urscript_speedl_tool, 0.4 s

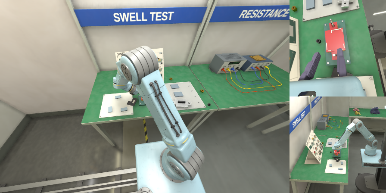R -11 533 481, 74 67 12, 16 0 -99, 47. Base. Head -8 50. Camera 636, 0 76 65, 100 0 0

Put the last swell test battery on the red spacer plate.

speedl(in_tool([0.002, -0.021, -0.061, 0.58, -0.70, -0.72]), a=5)
rq_move(86)
set_base([0.000, 0.000, 0.000])
set_head([0.00, 0.00])
